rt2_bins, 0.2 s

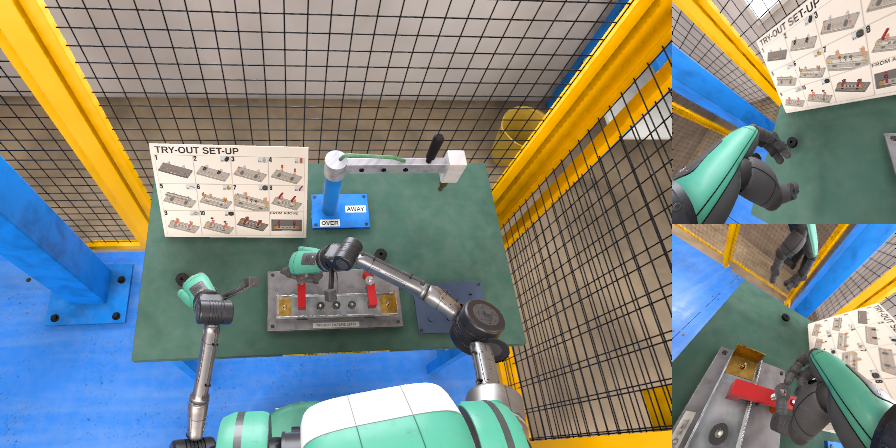R 471 98 111, -2 1 -100, 25 97 0, 10, tips 17 29 107, 18 64 108, 7 44 66, -10 42 58, -21 41 53. L 409 331 169, 0 0 -100, -82 -58 -1, 33, tips 15 -23 125, 23 -71 125, 6 -71 126, -10 -40 66, -21 -39 59. Base. Camera 35 126 1336, 44 -10 -89, -5 -100 8

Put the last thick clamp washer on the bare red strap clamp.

0 128 127 125 128 135 129 255 128 128 128 128 128 128 128 128 128 128 128 128 128 128 128 128 128 128 128 128 128 168 128 128 128 128 128 128 128 128 128 128 128 128 128 128 128 128 128 128
